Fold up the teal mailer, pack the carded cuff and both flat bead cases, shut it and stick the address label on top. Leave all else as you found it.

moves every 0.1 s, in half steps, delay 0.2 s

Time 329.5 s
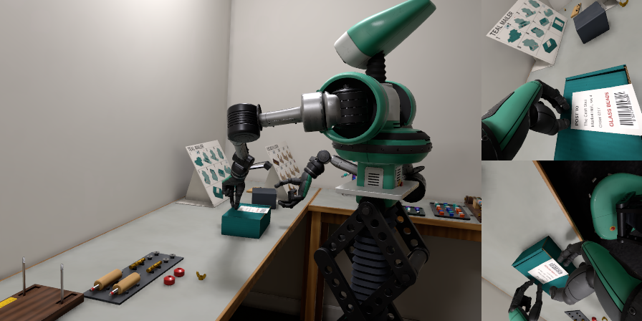C508 R541589676404526497526597501050t515515624i524579625m506579625r490540566l479539560e657571646 L502599674499600503529503404014t511470626i524442626m506440626r490460566l479461560e503517571

L563492495t503495499
L561500496498500499500e502502505
L547508497
L531512499
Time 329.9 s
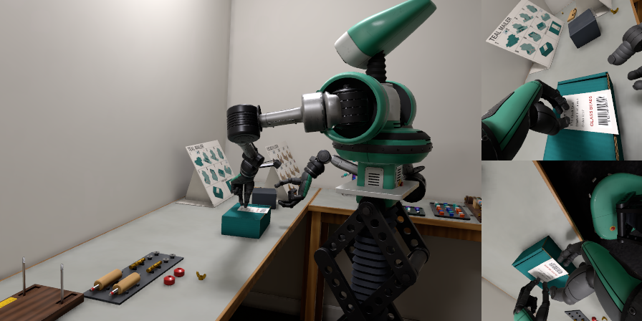C508 R542589676404526497526597501050t515515624i524579625m506579625r490540566l479539560e657571646 L513598673499600503529503404009t515466625i524442626m506441625r490460566l479461560e503518570

L522516499
L512512499
hold
L501502498
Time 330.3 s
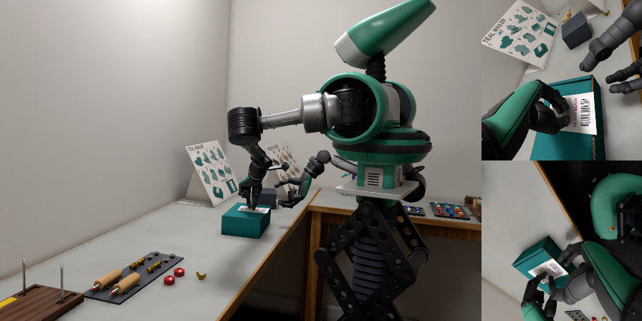C508 R542589676404526497526597501050t515515624i524579625m506579625r490540566l479539560e657571646 L518600673499600503529503404008t515465625i524442626m506441625r490460566l479461560e504520571

hold
hold
L500502500
hold
L500504500
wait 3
L498502499
L496502500
L492504499
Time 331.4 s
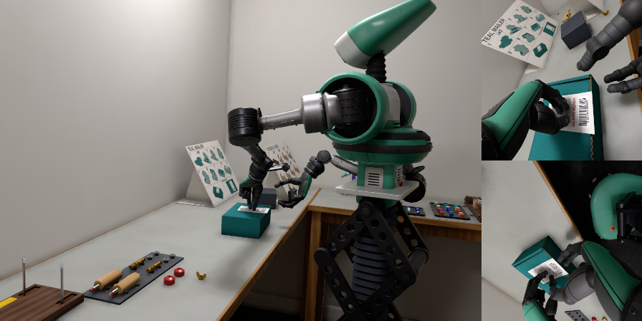C508 R542589676404526497526597501050t515515624i524579625m506579625r490540566l479539560e657571646 L518600672499600503529503404008t515464624i524442626m506441625r490460566l479461560e504520571

L489504500t500501500
L486502498
L486502498t498501500
L486504498
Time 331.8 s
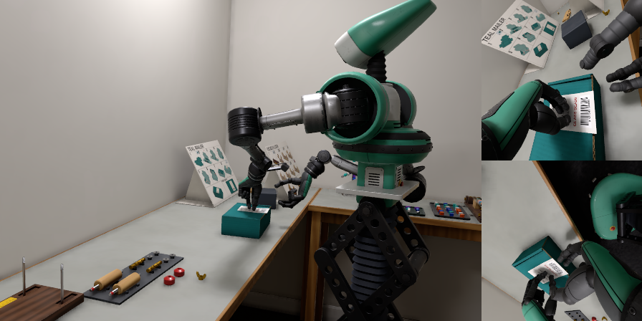C508 R542589676404526497526597501050t515515624i524579625m506579625r490540566l479539560e657571646 L517600672499600503529503404008t517465624i524442626m506441625r490460566l479461560e504520571

L487504499t498500500
L486502498t497500500i499499500
L487502499
L489502500t497501500
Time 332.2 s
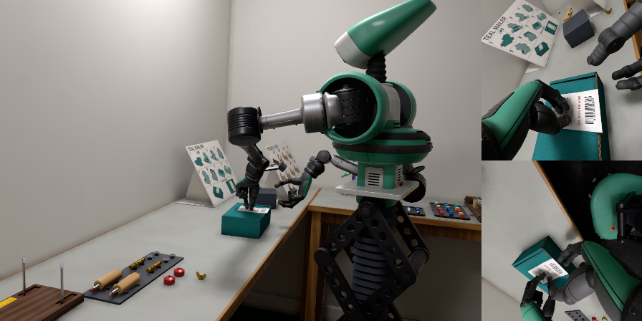C508 R542589676404526497526597501050t515515624i524579625m506579625r490540566l479539560e657571646 L515600672499600503529503404008t516465624i524442625m506441625r490460566l479461560e504520570

hold
Li501500500
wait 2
R488502488501498487500 L495490496
R476502474501496472500 L492480488
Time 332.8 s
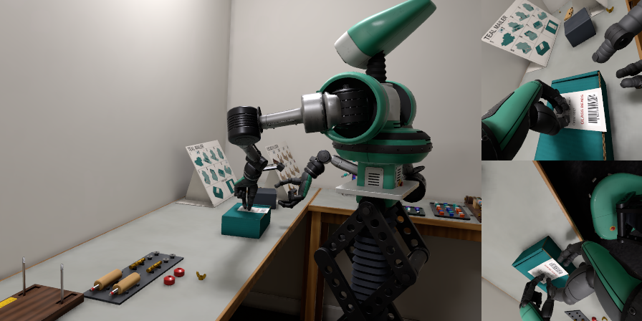C508 R542589676404526497526597501050t515515624i524579625m506579625r490540566l479539560e657571646 L514600672499600502529503404008t515465624i524442625m506441625r490460566l479461560e503519570

R464502462502496457500 L480480467t500500501
R460504458502496451500 L468490444t501500500
R462510463504496458500 L459496429
R470516474502496470500 L461498430503500499500e490484434
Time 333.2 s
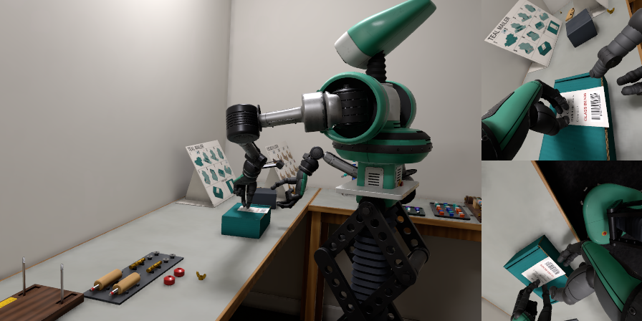C508 R537591671411546495546589503050t515515624i524579625m506579625r490540566l479539560e639576651 L511597667499600502529503404009t513465625i524442625m506441625r490460566l479461560e501517563

R479522488501496483500 L470504445t501500500
R486524498 L483510464
R492518503 L492518483
L498522495
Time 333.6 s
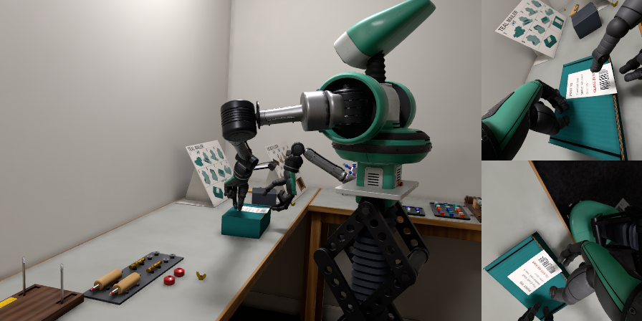C508 R531595666422562493562578505050t515515624i524579625m506579625r490540566l479539560e629576653 L503598655499600504529504404008t515465624i524442625m506441625r490460566l479461560e500515552

L499516497
hold
hold
hold
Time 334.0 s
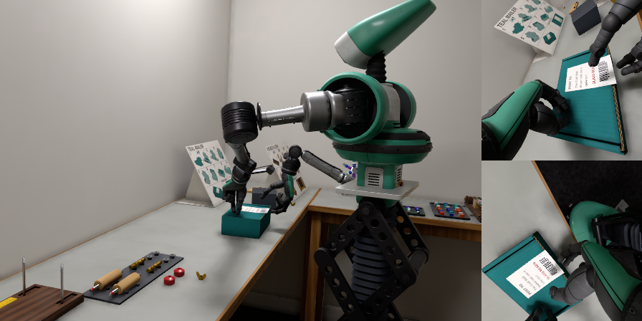C508 R531596666422562493562579505050t515515624i524579625m506579625r490540566l479539560e629576653 L503600654499600504529504404008t515464624i524442625m506441625r490460566l479461560e500516551

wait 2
R500498500
R503498499
Lt500501501
hold
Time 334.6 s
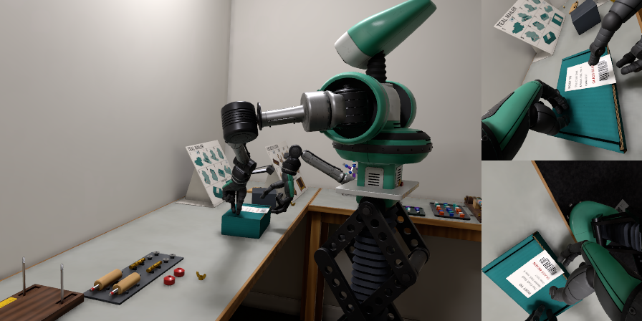C508 R531596666422562493562579505050t515515624i524579625m506579625r490540566l479539560e629576652 L503600653499600504529504404008t515464624i524442625m506441625r490460566l479461560e500516551

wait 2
L500512500t500502500
L500518500
L500520500
L498522499
L498524499
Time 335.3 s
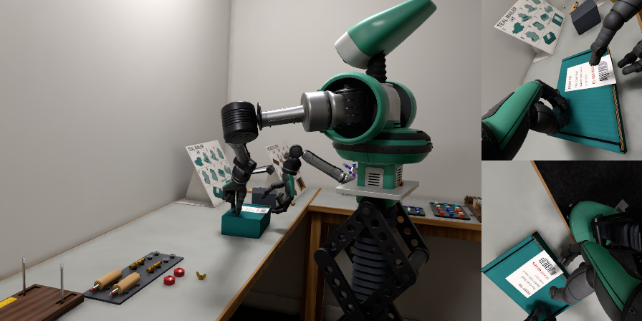C508 R531596666422562493562579505050t515515624i524579625m506579625r490540566l479539560e629576652 L503600654499600504529504404008t515465624i524442625m506441625r490460566l479461560e500516552

hold
hold
R494500504497500501500
R490500507492500503500 Lt501501501
R488500508488500501500e491500505 L499522497
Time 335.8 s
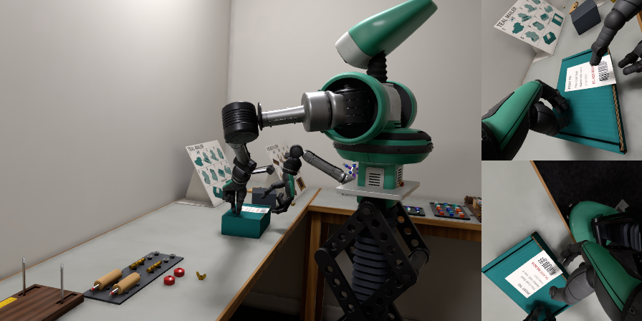C508 R531596666421561493561579505050t515515624i524579625m506579625r490540566l479539560e629576652 L503600654499600504529504404008t515465624i524442625m506441625r490460566l479461560e500516552

R486500507491500500500
R485500509496500500500
R484500506497500501500
R487500505
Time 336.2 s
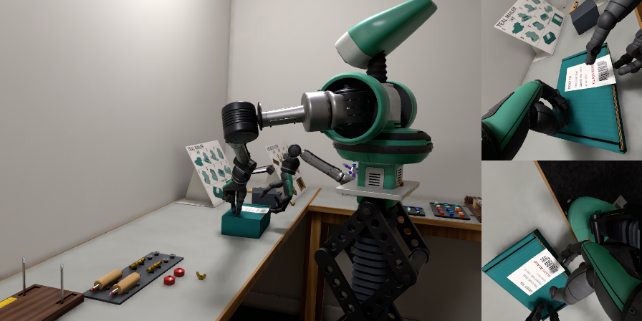C508 R529596667421560489560580501050t515515624i524579625m506579625r490540566l479539560e627576653 L503600654499600504529504404008t515465624i524442625m506441625r490460566l479461560e500516552

R485500504 Lt501502501
R482500505i500499501
R480500506i500498501
R480502504 Lt502503502
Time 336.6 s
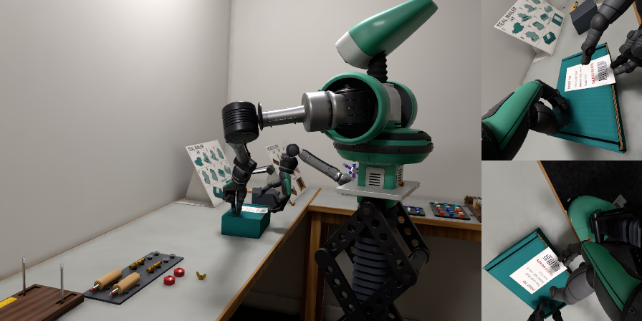C508 R528595668421560489561580500051t515514624i524582625m506579625r490540566l479539560e625576653 L503600654499600504529504404007t514463624i524442625m506441625r490460566l479461560e500516552

R479502502i500496500
R477504503i500495500 Lt503504502
R477504503i500494500
R481504503i500493500 Lt504506501
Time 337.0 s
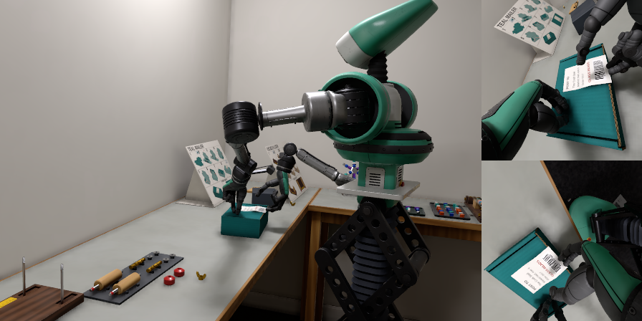C508 R525595668421561490561579500052t515514624i524583626m506579625r490540566l479539560e622576654 L503600654498600504529504404006t513462624i524442625m506441625r490460566l479461560e500517552

R497502501500500500500i500493500
R501502498 Lt504507501
R498502499499500502500i499494499 Lt504508502
hold
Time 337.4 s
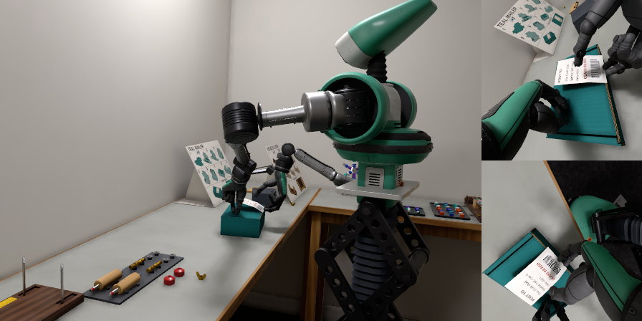C508 R525596668421561490561579500049t515514624i524577626m506579625r490540566l479539560e621576654 L503600654499600504529504404005t514462624i524442625m506442625r490460566l479461560e500517552

Lt504508502
Ri500502500 Lt504509503m500500501
Ri500503500 Li499500500
R497500501
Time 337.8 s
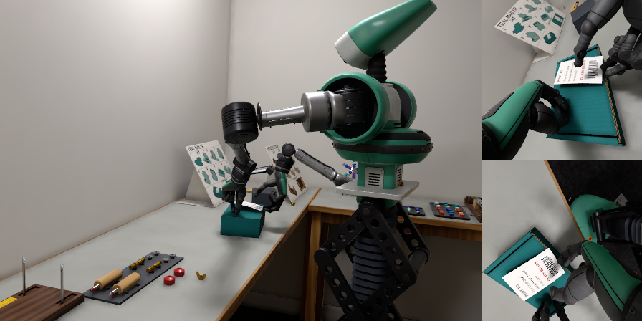C508 R524596668421560489561580500048t515515624i523575625m506579625r490540566l479539560e622576654 L502600654499600504529504404006t514463624i524442625m506442625r490460566l479461560e500517552

Ri500503500 Lt505510502
hold
Ri500502501 Li501500500
Lt504510503
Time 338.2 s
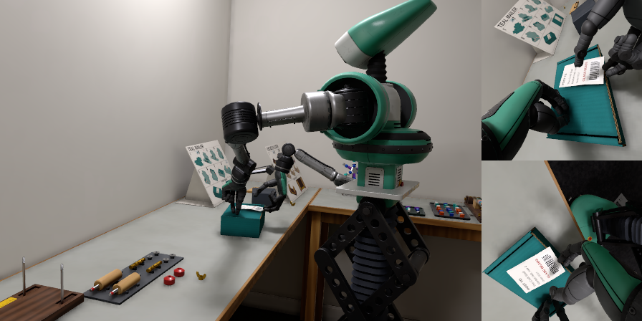C508 R524596668421560489561580500050t515515624i523579625m506579625r490540566l479539560e622576654 L502600654498600504529504404006t515463624i523442625m506443625r490460566l479461560e500517552

Lm500498501
Ri501500500 Lt504511503
hold
hold
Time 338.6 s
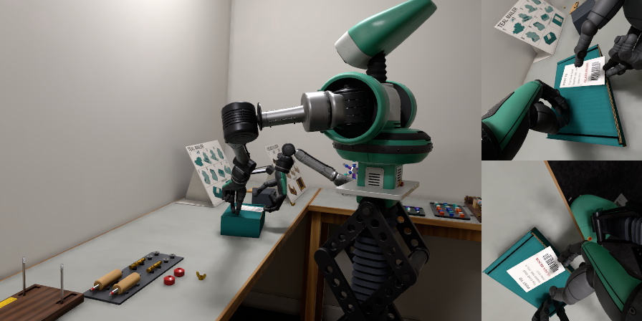C508 R524596668421560489561580500050t515515624i524580626m506579625r490540566l479539560e622576654 L502600654498600504529504404006t515463624i524442625m506442625r490460566l479461560e500517552

hold
Lt504512502
Rt500502500i500499500m500498500
R507500499t500508500m500492500 Lm501498500
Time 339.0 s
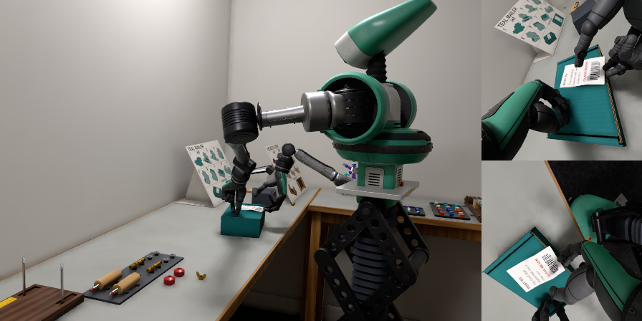C508 R524596668421560489561580500050t515515624i524580626m506579625r490540566l479539560e622576654 L502600654499600504529504404006t515463624i524442625m506442625r490460566l479461560e500516552

R516498498t500512500m500488500
R523502502500500504500t500511500m500489500
R526506505500502509500t500500499i499499500m500502500 Lt503512502
R523516512502504514500t500506498i499490499m500498499r500501498l500500498 Lt502512502
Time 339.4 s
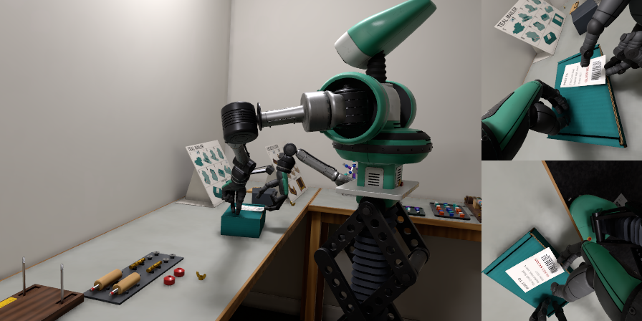C508 R527595668420559489560580500032t515525624i524577626m506568625r490540566l479539560e625576653 L502600654499600504529504404008t517465624i524442625m507441625r490460566l479461560e500516552

R513524519504504520500t501512497i499487498m500495498r500500497l500500497 Lt500509502m499499500
R510528522505504522500t500501501i500498500m500496500r500500501l500500501 Lt499499500i499502499m499502499r500500499l500500499
R512528523505504522500t500498502i501498501m500499501l500500502 Lt500493499i499504499m499504499r500500497l500500497
R511526520504504521500t500497501i500500501m500500501l500500501 L502522496t500491497i499505498m500505498l501500497
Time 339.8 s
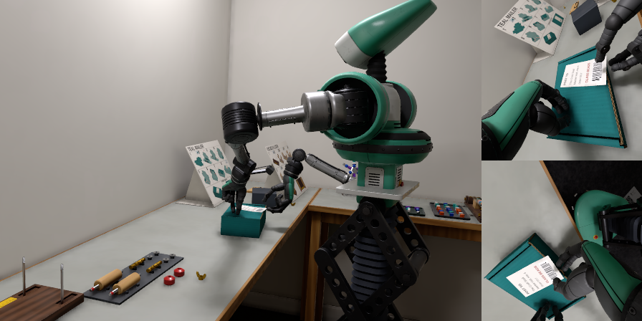C508 R530599671413549493549587500019t516533623i523567625m506565624r490540564l479539558e636576650 L503600654499600504529504404007t516464624i524442625m506441625r490460566l479461560e500517552

R509524519503504519500t500499500i500499500 Lt501492498r500500497l501499497
R504516515501502512500i500498500 Lt500504502i501496502m500497502r500500502l500500502
Lt500506503i501495502r500500502l500500502
Ri500498500l500500501 Lt500507503r500500502
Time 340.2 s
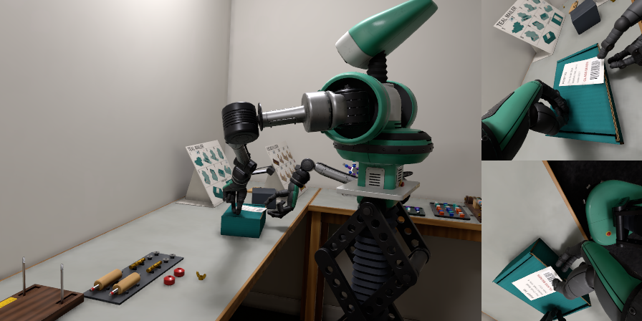C508 R533603675407537496537593502022t515529624i524567625m506565625r490540566l479539559e645575648 L503600653499600504529504404000t515460622i523446624m506445624r490460563l479461557e500517551

L498522499i500497501r500500501l500500501
R497502501 Lt501506502m501498501r500500501
hold
R497502501 Lm500498501
R496504500 Lt501507502
Lm500497500
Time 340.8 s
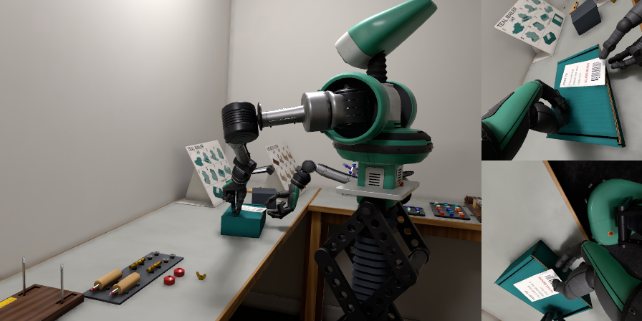C508 R533603675407537496537593502022t515529624i524566626m506565625r490540566l478539560e645575648 L503600654499600504529504404006t515463624i523442626m507443625r490460566l478461559e500517552

R497502503
Lt501507501
Lt501508501m500501500
R495500502500502500500
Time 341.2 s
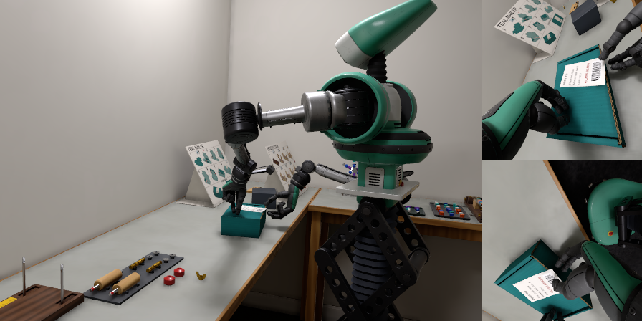C508 R532603675407537496537593502022t515529624i524565626m506565625r490540566l478539560e645575648 L503600654499600504529504404007t515463624i523441626m506440625r490460566l478461559e500517552

R492496503500506500500
R489492504500508500500 Lm500501500
R490488502500508500500 Li501499500
R493488501500506500500e496502500 Lt501507503
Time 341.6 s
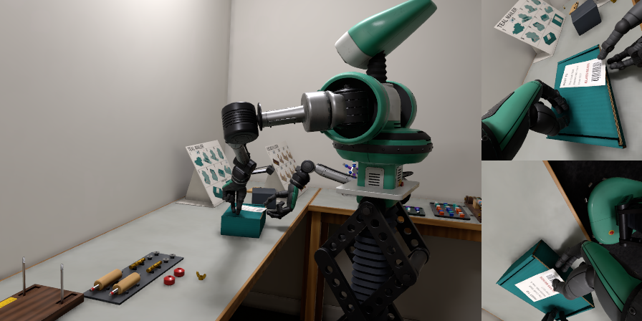C508 R531603676407537499537593500022t515529624i524566626m506565625r490540566l478539560e643575647 L503600654499600504529505404008t515465624i523442625m506441625r490460566l478461559e500517552

R495488502500506500500e497500503
R497488503 Lm500501501
R497488501500504500500
R496490500500506500500 Lt500509502m500499500
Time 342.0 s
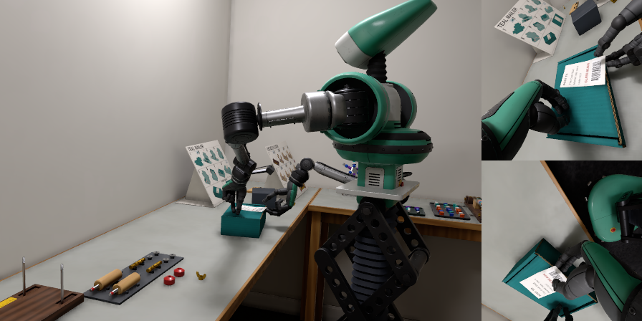C508 R531600676407537503537593499022t515529624i524565626m506565625r490540566l478539560e642575647 L503600654499600504529504404007t515463625i524441625m506442625r490460566l478461559e500516552

R493490501500506500500 Lm500499500
R490490502500506500500
R488494501500508500500
R487496501500510500500
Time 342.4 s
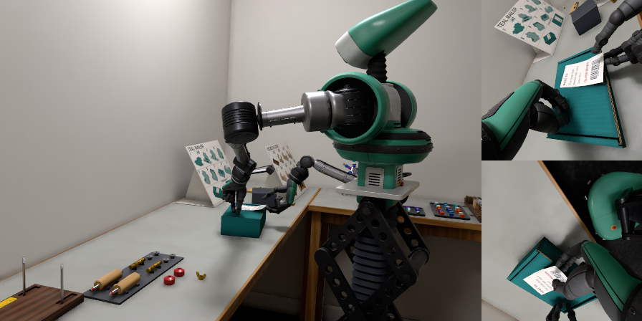C508 R530597676407537507537593498022t515529624i524565626m506565625r490540566l478539560e641576646 L503600654499600504529504404007t515464625i524441625m506441626r490460566l478461559e500516552

R487498501498508499500 Lt500510502
R488498501498506499500
Lt500510501
hold
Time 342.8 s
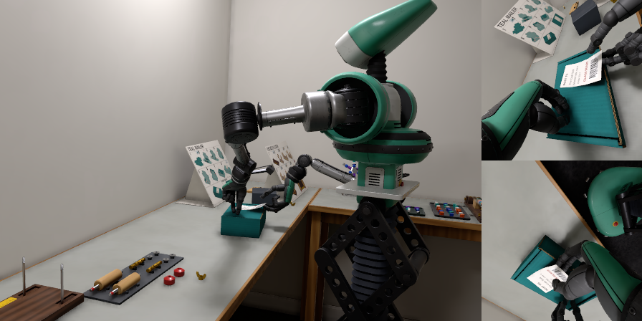C508 R528597676408537512536593495022t515529624i524565626m506565625r490540566l478539560e638576644 L503600654499600504529504404007t515464625i524441625m506441626r490460566l478461559e500516552

hold
L501522494
R497502501t500503500i500495500m500495500 Li499500500
R497502503
R495502502t500503501i500494500m500495500
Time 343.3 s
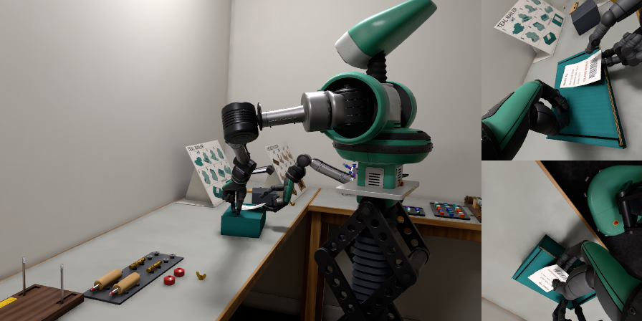C508 R528597676408537512536593495021t515529624i524565626m506565625r490540566l478539560e638576644 L503600654499600504529504404008t515465624i524442625m506442625r490460566l478461559e500517552

R495502502t500503501i500494500m500495500 L501524494t500509503
R496504500t500504500i500494500m500495500
R496504500t500506500i500494500m500495500
R495504502t499506500i500494500m500495500
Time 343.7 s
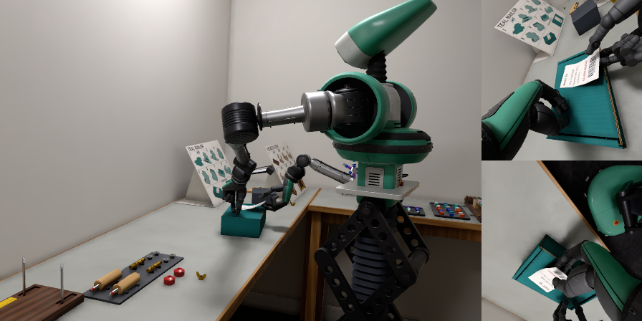C508 R527597676408537512536593495010t516533625i524557626m506558625r490540566l478539560e637576644 L503600654499600504529505404008t515465624i523442625m506442625r490460566l478461559e500517552

R495504502t499505500m500495500
Rt500506500i500497499
Rt501505498i499496498m500498498l500500499 L500524496
Rt501511496i498494498m500497497r500500497l501500498 Lt500511502
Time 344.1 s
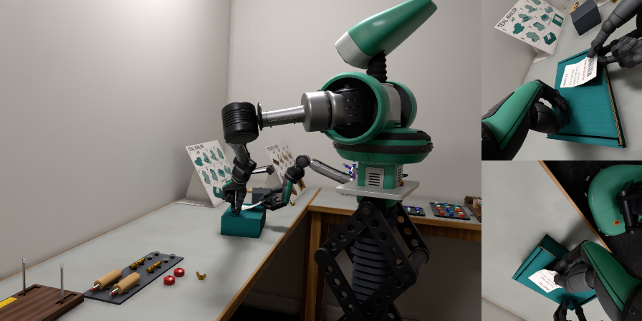C508 R527598676408537512536593495000t515538625i524552626m506552626r490540566l478539560e637576644 L503600654499600504529504404007t515464624i523442625m506441625r490460566l478461559e500517552

Rt502515494i498492497m499494496l501500497
Rt502511496i498493498r500500497
Rt501508497i499495498m500495498r500500497l501500497
Rt501508497r500500497
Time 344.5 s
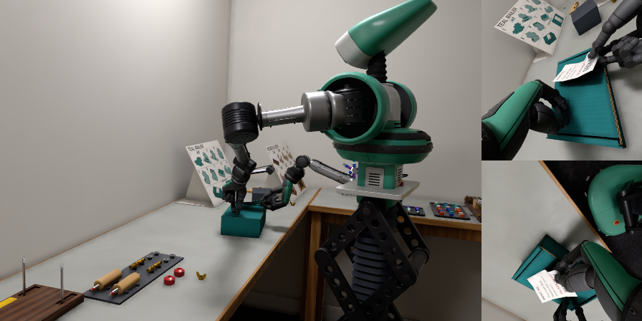C508 R527598676408537512536593495000t515541624i524550625m506552625r490540563l479539557e637576644 L503600654499600504529504404008t515465624i523442625m506442625r490460566l478461559e500517552

Rm500496498r500500497l501500498 Lm500499500
Rr500500497l500500498
hold
Rr499501498l500501498
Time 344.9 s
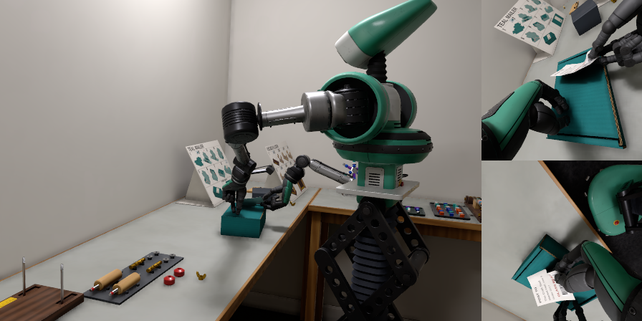C508 R527598676408537512536593495000t515540624i524549625m506552625r491540560l480539555e637576644 L503600654499600504529504404008t515465624i523442625m506442625r490460566l478461559e500517552

R497498501501498503500
R497490503501496507500
R497482503501494512500r500501498l500501499
R493480501501492513500
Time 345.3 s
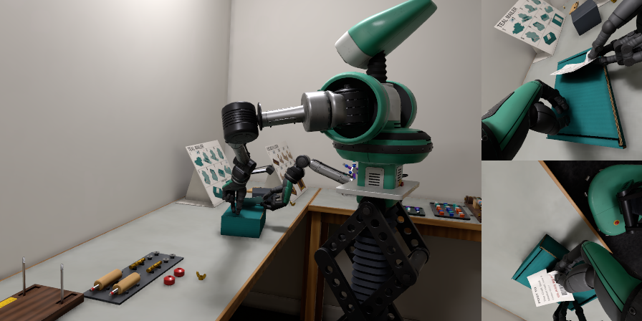C508 R526597676407535511535594495000t515540624i524549625m506552625r490541558l479540552e638576644 L503600654499600504529504404008t515465624i523442625m506441625r490460566l478461559e500517552

R489482500501490513500
R483486499501486512500t501509497r500502499l500501499
R481490498501482512500
R480492500500482511500e503500528
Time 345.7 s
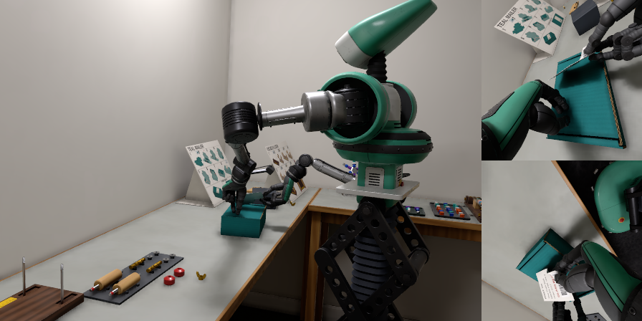C508 R525593676404527506527596498000t515540624i524549625m506552625r490542556l478541551e640576645 L503600654499600504529504404008t515465624i523442625m506441625r490460566l478461559e500517552

R483494499499486508500e500500524
hold
hold
R497500501
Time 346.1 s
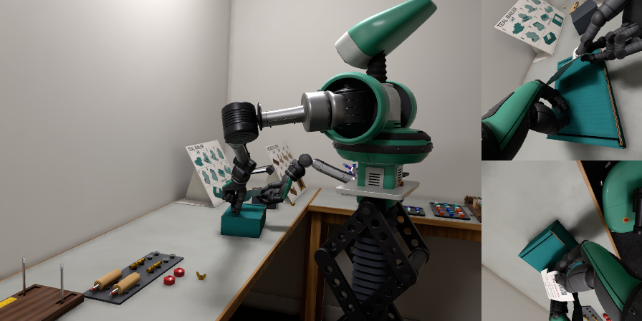C508 R522591675402520495520598501000t515540624i524549625m506552625r490543556l478542551e640576650 L503600654499600504529504404008t515465624i523442625m506441625r490460566l478461559e500517552

hold
Lm500501500
R497500501502500501500
R497500501512500499500
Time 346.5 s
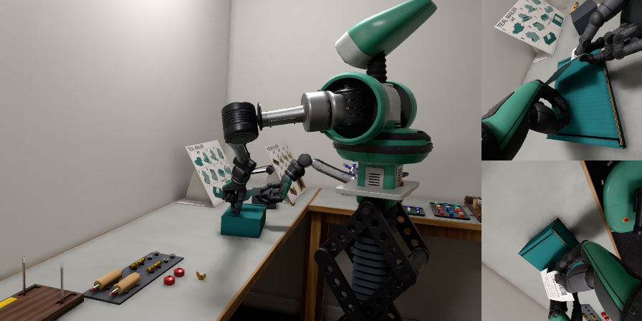C508 R522591675402520495520598501000t515540624i524549625m506552625r490543556l478542551e640576650 L503600654499600504529504404008t515465624i523442625m506441625r490460566l478461559e500517552

R497502501523500497500
R497502501530500496500 Lt500510502
R498502499532498497500
R496502498532498497500 Lt500509502
